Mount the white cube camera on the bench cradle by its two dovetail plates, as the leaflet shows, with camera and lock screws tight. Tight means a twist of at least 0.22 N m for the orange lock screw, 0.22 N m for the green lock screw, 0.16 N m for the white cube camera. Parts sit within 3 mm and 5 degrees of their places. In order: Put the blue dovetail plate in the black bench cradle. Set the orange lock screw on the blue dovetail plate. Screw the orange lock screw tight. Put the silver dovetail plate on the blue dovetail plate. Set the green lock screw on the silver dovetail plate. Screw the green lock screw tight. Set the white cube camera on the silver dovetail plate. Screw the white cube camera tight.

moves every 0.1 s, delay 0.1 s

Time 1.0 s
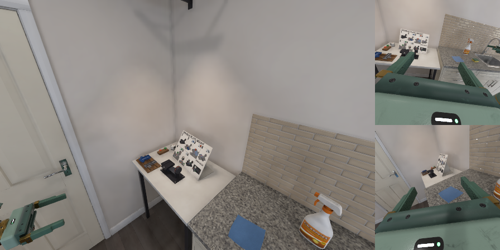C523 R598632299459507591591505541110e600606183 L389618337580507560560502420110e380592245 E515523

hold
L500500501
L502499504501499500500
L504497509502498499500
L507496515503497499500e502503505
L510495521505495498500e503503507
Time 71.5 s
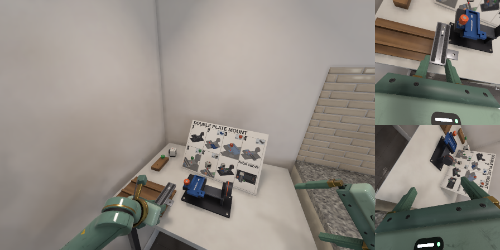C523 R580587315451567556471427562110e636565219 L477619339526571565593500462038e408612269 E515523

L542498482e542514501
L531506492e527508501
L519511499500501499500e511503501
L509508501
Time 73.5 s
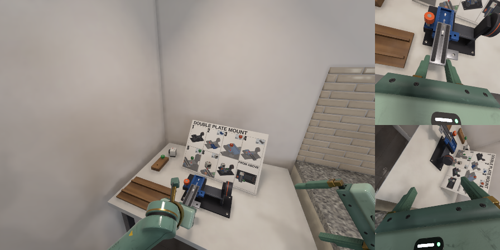C523 R580587315451567556471427562110e636565219 L501622343527571565593500462038e429616277 E515523

L510499524
L508498521
L507498517
L505498513e508497506
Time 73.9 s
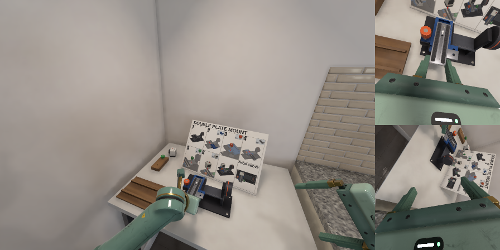C523 R580587315451567556471427562110e636565219 L504622352527571565592500462038e432614283 E515523

L503499509501499499500
L501498505
hold
L500498502501500500500
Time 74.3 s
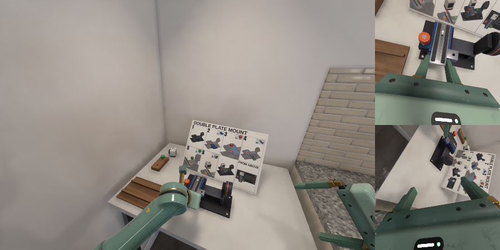C522 R580587315451567556471427562110e636565219 L506622355527571565593500462038e435613285 E515523

hold
L500499502501500500518
L500499501
L500501498500500500500
hold
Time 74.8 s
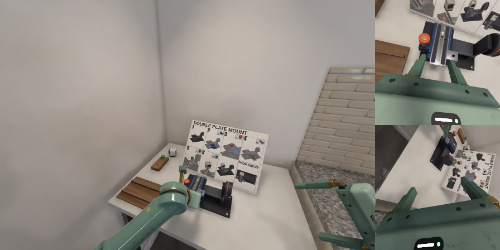C523 R580587315451567556471427562110e636565219 L506622355527571566593500463056e435613285 E515523

L500498498
L498490496
L494482494
L483482492
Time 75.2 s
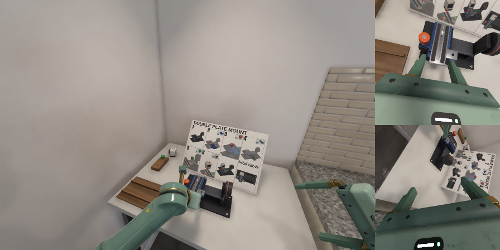C523 R580587315451567556471427562110e636565219 L505620354527571566593500463056e435613285 E515523

L470486492
L457488492
L448489491499499499500e460498486
L444489489494492492500e463499480
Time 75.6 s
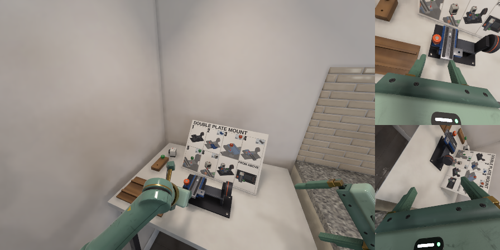C523 R580587315451567556471427562110e636565219 L494614351527570566593500463056e426612283 E515523

L445488488490483484500e470500479
L453488489486474477500e484503482
L463489490482469473500e497505487
L474491491481466472500
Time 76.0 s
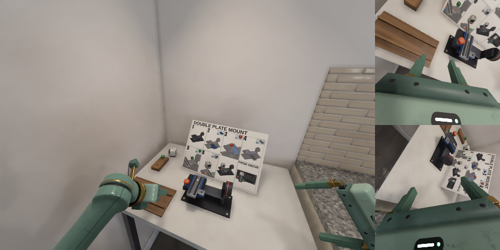C523 R580587315451567556471427562110e636565219 L471608346528573562596475487056e414613274 E515523

L481492491480465472500
L488493492480465473500
L493493492480464474500e501497508
L496494493480464475500e497495510
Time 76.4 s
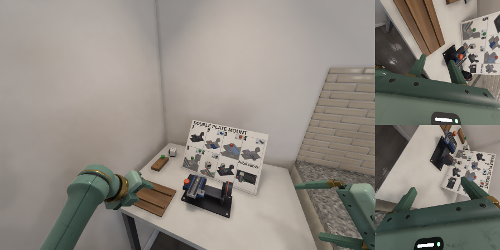C523 R580587315451567556471427562110e636565219 L462605342530578555569443544056e415614273 E515523

L499495493481464476500e490491511
L501496493480463477500e485488511
L502497493480463477500e484486511
L502498494480463478500e483485509
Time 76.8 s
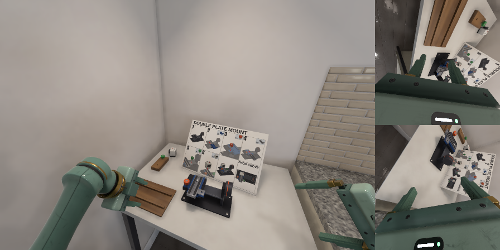C523 R580587315451567556471427562110e636565219 L461602339530582548510447584056e411610277 E515523

L502498494480462479500e481484509
L500498494480461479500e482484507
L498499494481464481500e483486505
L498499496488478489500e490491503
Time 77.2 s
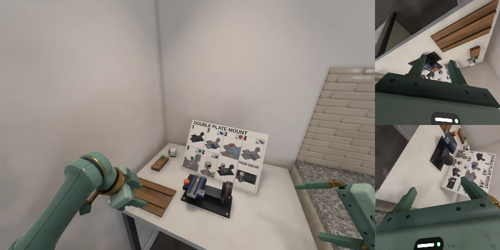C523 R580587315451567556471427562110e636565219 L462602336531586541447480582056e404603281 E515523

Le497497501
L500500499499499499500
hold
L500500500
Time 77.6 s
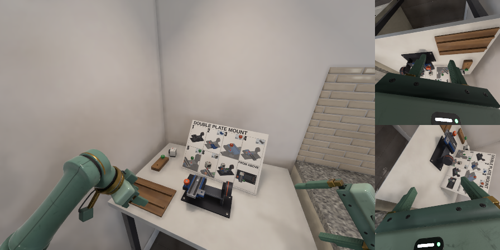C523 R580587315451567556471427562110e636565219 L462602335532587538430495571056e401601281 E515523

B502502495
B507504487
B511507479
B515510471
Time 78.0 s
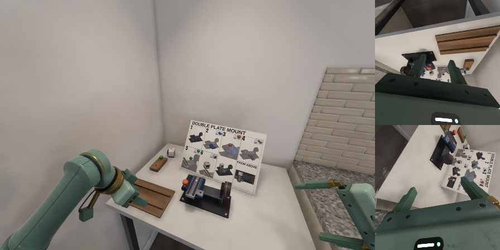C522 R580587315451567556471427562110e636565220 L462601336532587538430495571056e401601282 E515523

B520512463
B523514456
B526516450
B528517447
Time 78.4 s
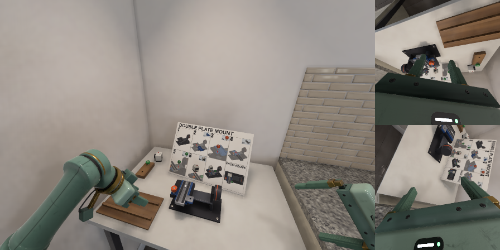C523 R580587315451567556471427562110e636565219 L462602336532587538430495571056e401601281 E515523

B530518444
B530518444
B530518444
B528518446
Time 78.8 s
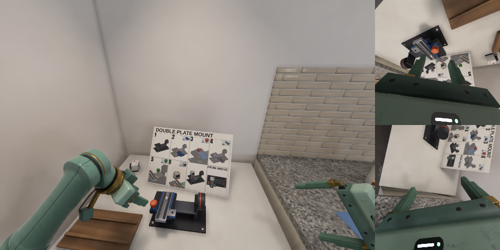C523 R580587315451567556471427562110e636565219 L462602335532587538430495571056e401601281 E515523

B526517450
B524515455
B520512462
B516510469
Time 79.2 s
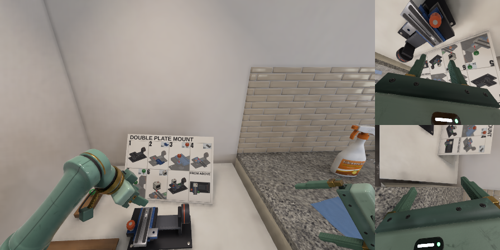C523 R580587315451567556471427562110e636565219 L462602335532587538430495571056e402601281 E515523

B512508477
B507505486
L500499499
hold
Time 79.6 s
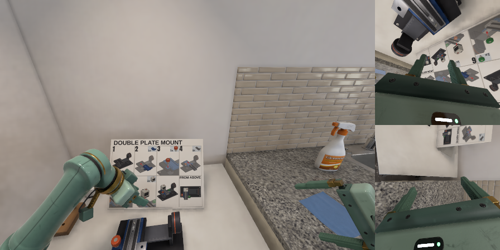C523 R580587314451567556471427562110e636565219 L462602335532587538430495571056e401601281 E515523

hold
hold
hold
E510507
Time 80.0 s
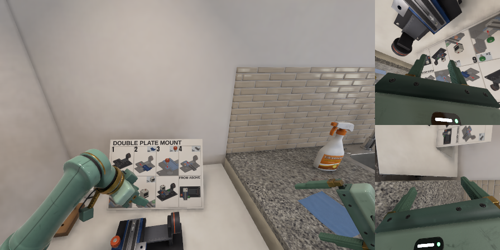C523 R580587315451567556471427562110e636565219 L462602335532587538430495571056e401601281 E515523

E535523
E567545
E593562
E601567
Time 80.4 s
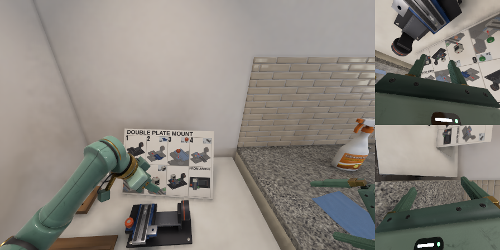C527 R590585305458567561479427565110e634563203 L475600340537587533440495580056e409599294 E522528

E589559
E558539
hold
hold
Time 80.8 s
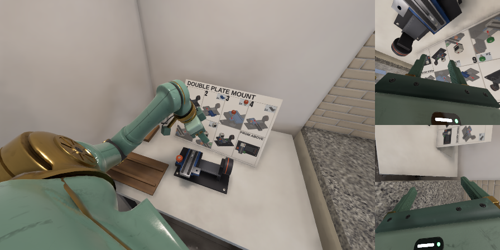C542 R612580268484567573505427568110e614558157 L519595344547587517474495596056e440594326 E544543

hold
hold
hold
hold
L491503508
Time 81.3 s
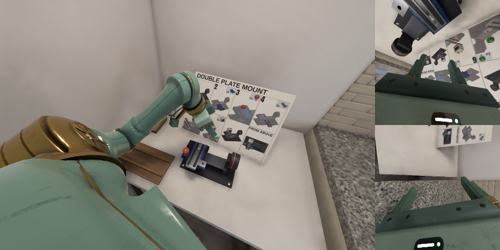C544 R614580264487567573508427568110e611557153 L523594344547587515478495597056e444594329 E546544

L481508518
L471515525498496500500e482511482
L464522530495491501500e483513478
L462528532492486502500e484511478
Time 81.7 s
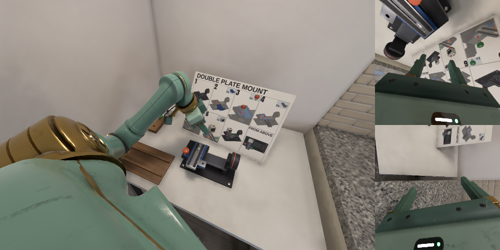C544 R614580264487567573508427568110e611557153 L516598350547587515476496597056e438596324 E546544

L461532532490482502500e487508481
L460535531488476503500e490506485
L460536531486471504500e492503492
L463532529483464505500e493497500
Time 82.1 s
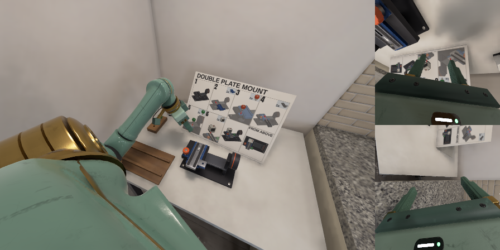C544 R614580264487567573508427568110e611557153 L499612364541591513451510586056e432601316 E546544

L466525527482459506500e493490509
L469513525484456507500e492483517
L471502525486455508500e491477523
L472491527487455508500e491470528
